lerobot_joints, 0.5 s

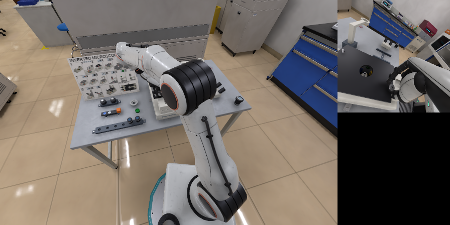R joints -40 31 78 -67 115 92, 566 267 889, 0 0 -100, 8 -100 0, 0, tips 5 50 176, 40 79 178, 9 64 98, -14 59 88, -31 58 80. Torso joints 377. Base. Camera 15 164 1434, 59 5 -80, 9 -100 0
{"j1.pos": -40.0, "j2.pos": 31.2, "j3.pos": 78.0, "j4.pos": -67.4, "j5.pos": 114.8, "j6.pos": 91.8, "grip.pos": 0, "thumb_x.pos": 5.0, "thumb_y.pos": 49.8, "thumb_z.pos": 176.3, "index_x.pos": 39.6, "index_y.pos": 79.1, "index_z.pos": 177.9, "middle_x.pos": 9.5, "middle_y.pos": 63.6, "middle_z.pos": 98.3, "ring_x.pos": -13.6, "ring_y.pos": 59.3, "ring_z.pos": 87.9, "little_x.pos": -30.6, "little_y.pos": 58.0, "little_z.pos": 79.6, "t1.pos": 376.8, "forward.pos": 0.0, "left.pos": 0.0, "turn_left.pos": 0.0}

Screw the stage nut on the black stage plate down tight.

{"j1.pos": -40.0, "j2.pos": 31.2, "j3.pos": 78.0, "j4.pos": -67.5, "j5.pos": 114.8, "j6.pos": 91.8, "grip.pos": 0, "thumb_x.pos": 14.8, "thumb_y.pos": 52.3, "thumb_z.pos": 175.5, "index_x.pos": 32.0, "index_y.pos": 76.3, "index_z.pos": 176.4, "middle_x.pos": 9.5, "middle_y.pos": 63.5, "middle_z.pos": 97.5, "ring_x.pos": -13.7, "ring_y.pos": 59.3, "ring_z.pos": 87.9, "little_x.pos": -30.2, "little_y.pos": 58.1, "little_z.pos": 79.7, "t1.pos": 376.8, "forward.pos": 0.0, "left.pos": 0.0, "turn_left.pos": 0.0}
